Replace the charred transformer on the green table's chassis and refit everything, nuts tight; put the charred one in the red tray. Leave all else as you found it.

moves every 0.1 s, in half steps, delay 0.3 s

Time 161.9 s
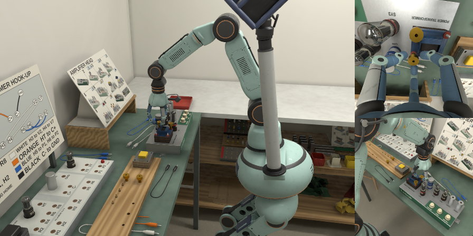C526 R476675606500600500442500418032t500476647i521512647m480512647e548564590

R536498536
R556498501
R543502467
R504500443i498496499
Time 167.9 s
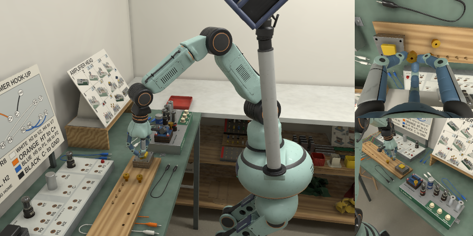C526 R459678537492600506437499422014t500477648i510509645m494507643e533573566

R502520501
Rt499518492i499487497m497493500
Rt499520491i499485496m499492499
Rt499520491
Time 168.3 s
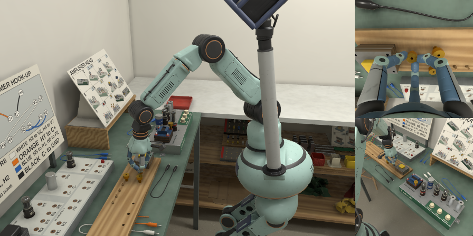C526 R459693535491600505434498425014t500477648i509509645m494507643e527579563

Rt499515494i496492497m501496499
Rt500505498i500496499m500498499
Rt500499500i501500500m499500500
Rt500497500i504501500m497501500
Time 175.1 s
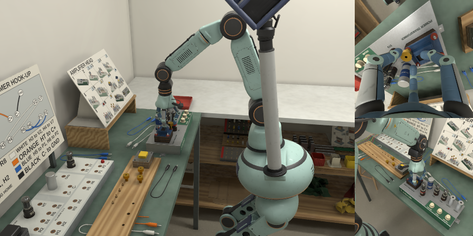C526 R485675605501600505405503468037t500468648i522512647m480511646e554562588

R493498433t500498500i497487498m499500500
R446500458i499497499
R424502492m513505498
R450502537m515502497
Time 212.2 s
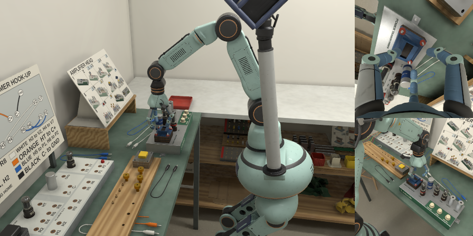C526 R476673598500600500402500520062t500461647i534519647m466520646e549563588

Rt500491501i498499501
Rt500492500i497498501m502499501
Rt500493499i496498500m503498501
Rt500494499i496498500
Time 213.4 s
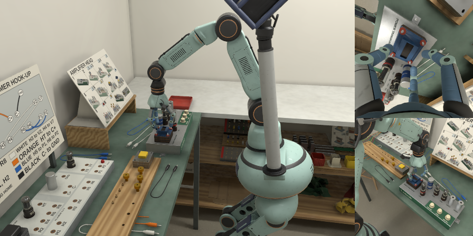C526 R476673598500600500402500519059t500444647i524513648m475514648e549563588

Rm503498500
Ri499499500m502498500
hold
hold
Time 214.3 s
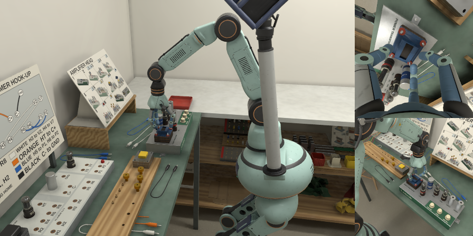C526 R476675598500600500402500519049t500444647i518510647m482510647e548564588

R500504500
hold
hold
Rt500505500i495497500m505497500
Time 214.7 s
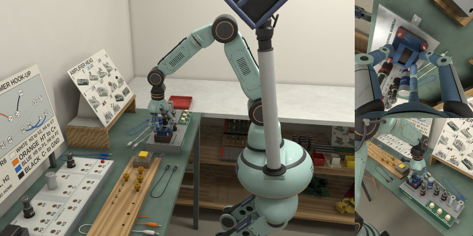C526 R476679598500600500402500519049t500444647i518510647m482510647e546565588

hold
Rt500505500i495497500m506497500
Rt500505500i495497500m506497500
Rt500505500i495497500m506497500
Rt500505500i495497499m506497499
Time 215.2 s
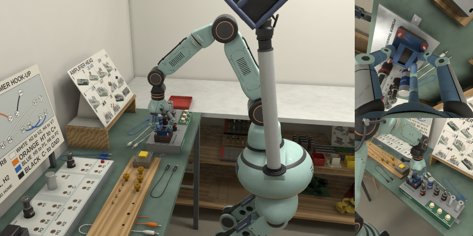C526 R476679598500600500402500519039t500449647i514508647m486508647e546565588

Rt500500499i499499499m506496499
Ri498499499
Rt500506499i494496496m505496496
Rt500511499i489493493m510493492
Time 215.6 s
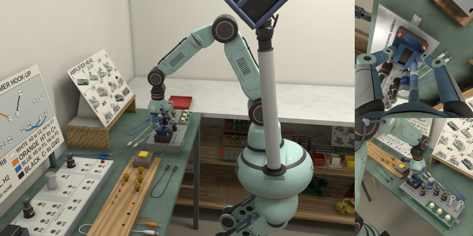C526 R476679598500600500402500519031t500452647i510506647m491506648e546565588

Rt500514499i487492492m513491491
R500500500m512492492
hold
hold
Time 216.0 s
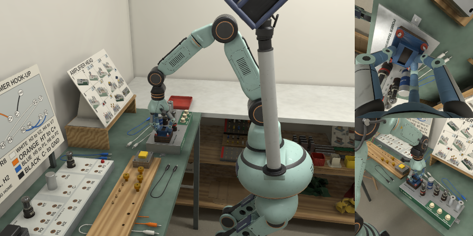C526 R476679598500600500402500519026t500452646i507504645m494504646e546565588

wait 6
R500496500m510492493
R500488500
R500482500
R500480500
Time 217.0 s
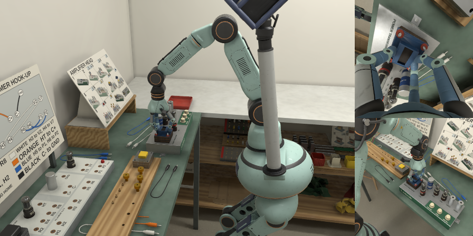C526 R476679598500600500402500519026t500452647i506504645m494504646e546565588

R498480495
R496478485
R491482465
R483490440
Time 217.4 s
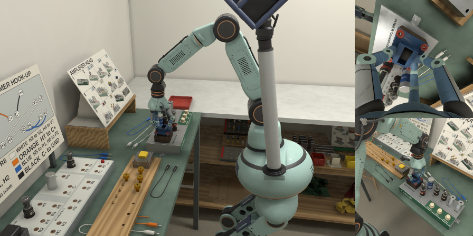C526 R476676598500600500402500519026t500452647i506504645m494504646e548564588

R477500415t500513498m510493494
R473502398m512492492
R471500395
R471500395
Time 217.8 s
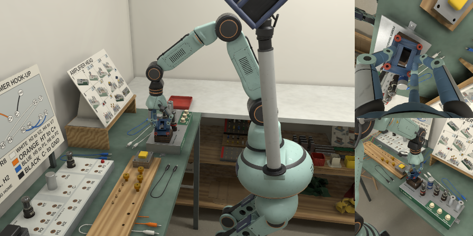C526 R474672590500600500402500519026t500452647i506504645m494505646e548564586

R470500392
R471500393
R471500395
R472498397
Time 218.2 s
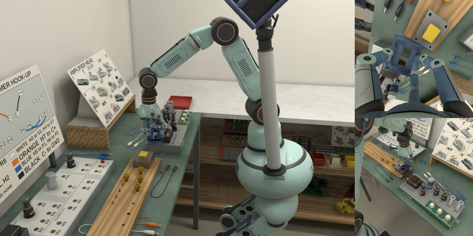C526 R467673568500600501402500519026t500452647i506504645m494505646e542566580

R470498392
R471500395
R471500395
R471500395
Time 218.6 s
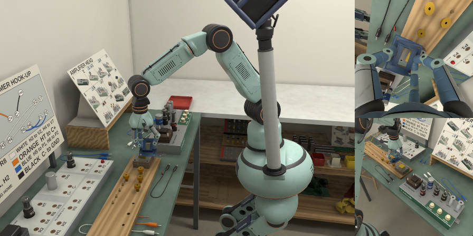C526 R460672542500600501402500520026t500452647i506504645m494505646e533573568

R471500395
R470500392
R471504395
R472512397
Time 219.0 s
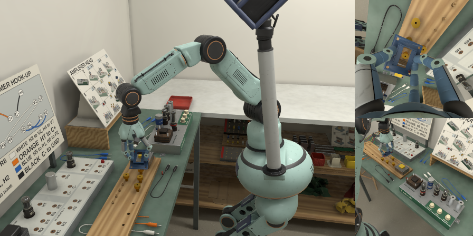C526 R454672518500600501402500520026t500452647i506504645m494505646e525583556

R476536417
R484570442
R491584472
R495578491
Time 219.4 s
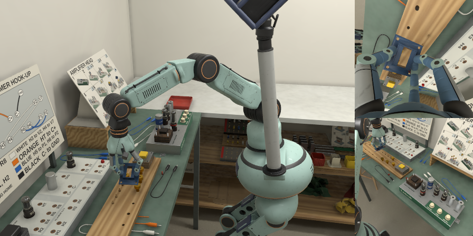C526 R448674496500600501402500520026t500452647i506504645m494505646e518599542

R497560501
R501542503
R502524501
hold
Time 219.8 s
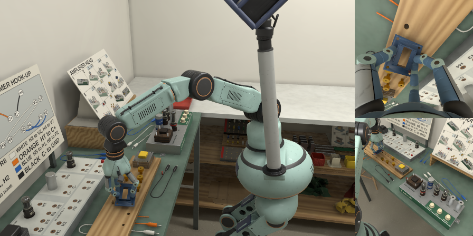C526 R446690490500600501402500520026t500452647i506504645m494505646e515606538

R500502500
hold
hold
R498502499t500506499i495496497m506496496
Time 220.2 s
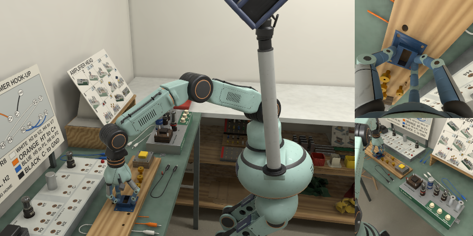C526 R446696490500600500402500520026t500452647i506504645m494505646e515608538

R497502501t500501500i499500500m501500500
R497500501t500498500i502501500m498501500
R497498501t500496500i503502500m496502500
R498486499t500490500i514508500m486507500
R500468500t500478499i535519501m466519500
R502438501t500479500i539522501m461521500
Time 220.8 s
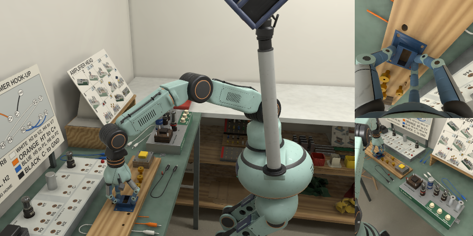C526 R446696490500600500402500520029t500451647i507505646m493506647e514608538

R505416509t500488500i529516500
R513420539t500500501i515508499
R522438569t500506500
R526462593t500509500
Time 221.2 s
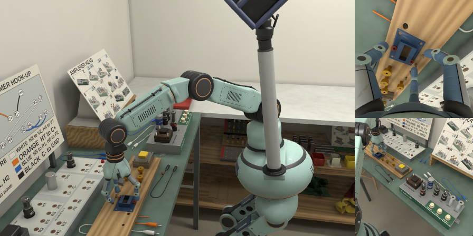C526 R446686490500600500402500520095t500428646i541524647m460524647e517603540

R528488603t500509499
R529500607t500509500
R529500607
R530500608
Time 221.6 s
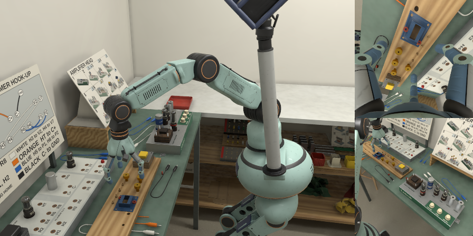C526 R450675506499600500402499519104t500435647i550529646m451529646e523586552

R530500608
R529500607
R530500608
R529500605
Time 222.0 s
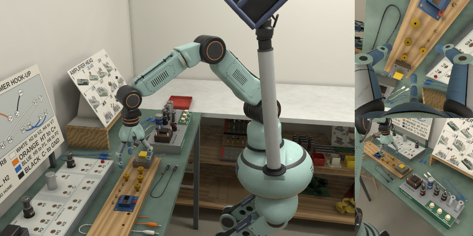C526 R456675527499600500402499520099t500442647i550529646m451529646e529578563

R529500607
R529500607
R529500605
R530500608
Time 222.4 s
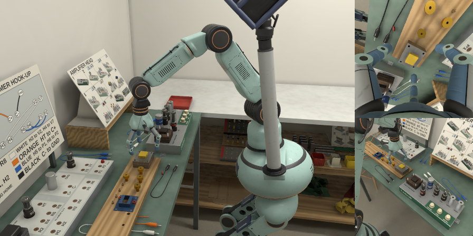C526 R463675551499600499402500519099t500442647i550529646m451529646e536570574

R530500608
R528500605
R525500597
R521502575
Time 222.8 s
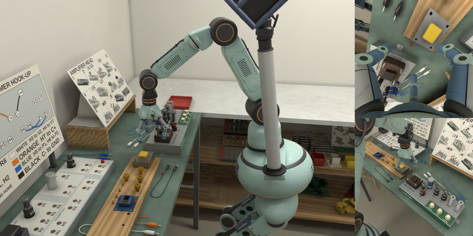C526 R470675577500600499402500519099t500442647i550529646m451529646e545565584

R513502550
R505502522
hold
hold
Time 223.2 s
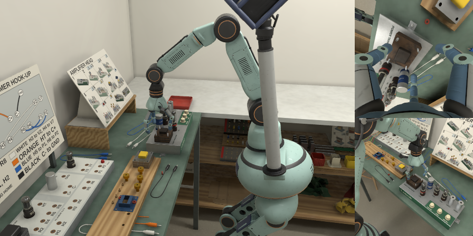C526 R475675595500600499402500519099t500442647i550529646m451529646e548564588

hold
Rt500494500i493496500m507496500
Rt500496500
Rt500497500i494496500
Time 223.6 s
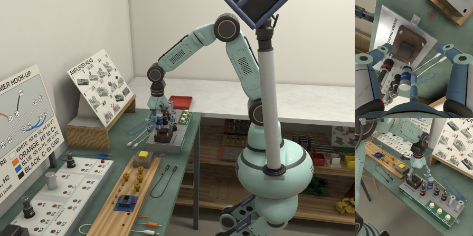C526 R476675598500600500402500519099t500442647i550529646m451529646e548564588

Rt500498500
Rt500498500
Rt500498500
Rt500498500
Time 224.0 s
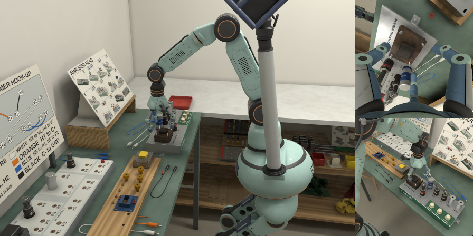C526 R476675598500600500402500519092t500438647i543525646m457525646e548564588

hold
Rt500498500
hold
Rt500498500
hold
Rt500498500
hold
Rt500498500
hold
Rt500498500
hold
Rt500498500
Rt500498500
hold
Rt500498500
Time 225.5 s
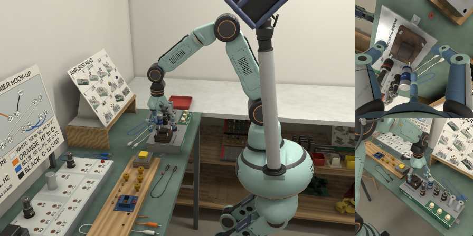C526 R476675598500600500402500519097t500429647i543524646m457525646e548564588

Rt500498500
Rt500498500
Rt500498500
Rt500498500
Rt500498500
Rt500497500
R500508500
R500522500t500497499
R499534502t500496499
R499544502
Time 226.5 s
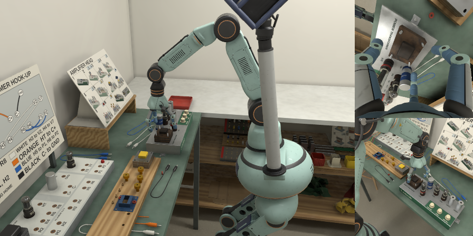C526 R476676598500600500402500519102t500422647i543524646m457525646e547564588

R498540499
R501530498
R500514500
R500504500
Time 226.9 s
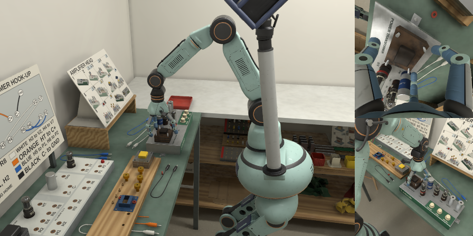C526 R475683598500600500402500520104t500418646i543524646m457525646e544566589

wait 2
Rt500505501i498499500m502499500
Rt500516501i495498500m504497500
Rm504497500
Rt500512499i496498500m504497500
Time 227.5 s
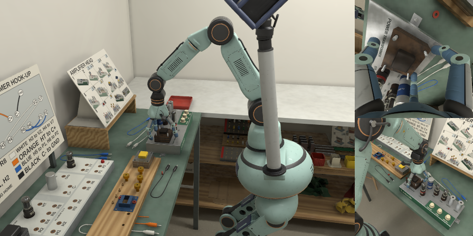C526 R475686598500600500402500519105t500418646i543524646m457525646e542567589

Rt500509499i496497500m504498500
Rt500510500i496497500m504498500
Rt500504500i496497500m504498500
Ri496498500m504498500
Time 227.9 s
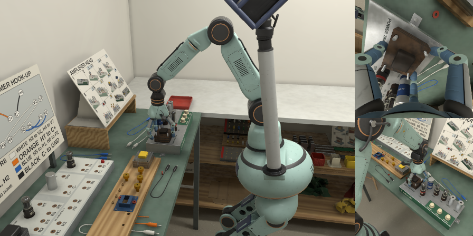C526 R475686598500600500402500519087t500434647i538522646m461522646e542567589

R497500501i500501500m504497500
Ri501501500m504497500
Rm504497500
Ri501500500m504497500
Rm504497500
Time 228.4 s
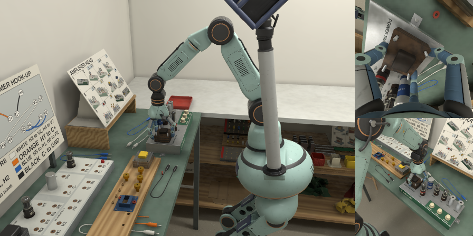C526 R476686598500600500402500519079t500436646i535520647m467520647e542567589

Rm504497500
Rm505496500
hold
Rt500519500i486492496m514490494
Rt500537496i466481485m532480482
Rt500553488i455474470m543472465
Rt500555485i465474473m536471468
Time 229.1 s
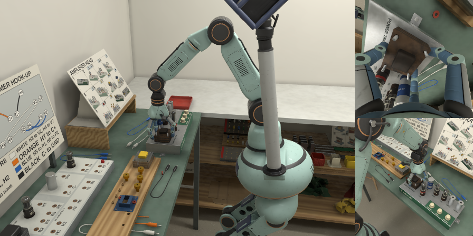C526 R475686598500600500402500519077t500436646i535520646m471519647e542567589

Rt500556484i481474483m520471479
Rt500553486i489473488m512471485
Ri490473488m511470485
Ri491472487m511469484
